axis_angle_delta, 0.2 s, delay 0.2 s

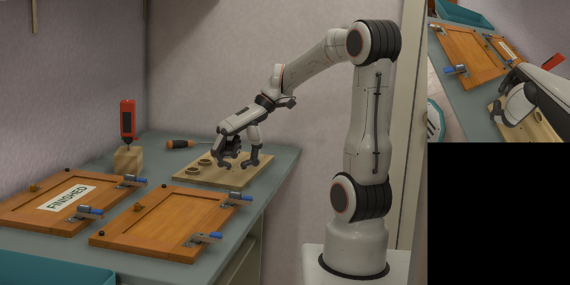R 373 -260 864, 1 9 -100, 95 31 4, 12, tips 24 43 155, 25 90 157, 9 61 105, -14 57 94, -30 55 84. Camera 274 1383 1391, 10 -96 -26, -99 -11 3

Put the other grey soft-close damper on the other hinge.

position: 0.1 -9.8 0.0; rotation: -0.05 0.06 -1.00 31.4; gripper: 1.2; thumb: 0.0 0.0 0.0; index: 0.0 -0.1 0.0; middle: 0.0 0.0 0.0; ring: 0.0 0.0 -0.1; little: 0.0 0.0 0.0
